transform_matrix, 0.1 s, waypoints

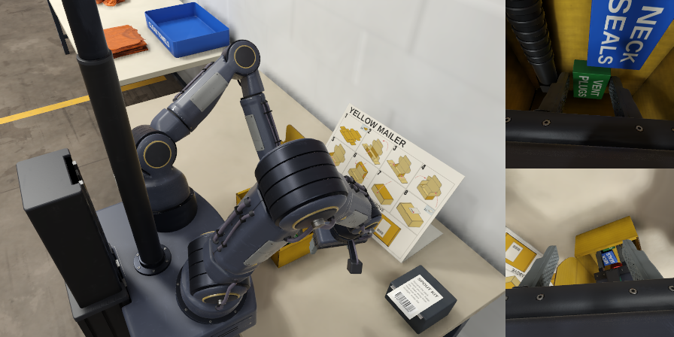R 355 -195 194, 11 32 -94, -94 33 0, 80. L 371 -19 21, 0 -50 -87, 100 0 0, 50. Base. Camera -92 -615 972, 36 65 -67, 87 -49 0
right matrix: -0.314 -0.942 0.115 0.355 -0.885 0.335 0.323 -0.195 -0.342 0.000 -0.940 0.194; gripper: 0.080
left matrix: -0.003 1.000 0.000 0.371 0.867 0.003 -0.498 -0.019 -0.498 -0.001 -0.867 0.021; gripper: 0.050
base: 0.000 0.000 0.000

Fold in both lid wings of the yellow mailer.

right matrix: -0.322 -0.939 0.119 0.355 -0.882 0.343 0.324 -0.194 -0.346 -0.001 -0.938 0.194
left matrix: 0.000 1.000 -0.001 0.369 0.866 0.000 -0.499 -0.011 -0.499 -0.001 -0.866 0.069
base: 0.001 0.000 0.000
